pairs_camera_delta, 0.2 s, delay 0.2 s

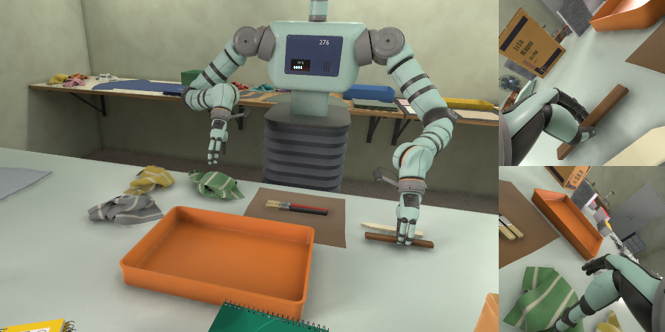R -96 -29 1021, -4 93 37, -24 35 -91, 81, tips 13 -10 103, 18 89 104, 3 90 105. L 374 180 804, -3 93 37, 21 -35 91, 13, tips 13 -25 104, 18 -50 105, 4 -51 105. Base. Camera 470, 3 -93 -37

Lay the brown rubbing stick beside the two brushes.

R: position x=+0 y=+0 z=+0 thumb thumb_x=+0 thumb_y=+0 thumb_z=+0 index index_x=+0 index_y=+0 index_z=+0 middle middle_x=+0 middle_y=+0 middle_z=+0 | L: position x=-7 y=-24 z=-7 grip=-12 thumb thumb_x=+2 thumb_y=-15 thumb_z=-5 index index_x=+0 index_y=+9 index_z=-3 middle middle_x=+0 middle_y=+6 middle_z=-2 | base forward=+0 left=+0 turn_left=+0.0
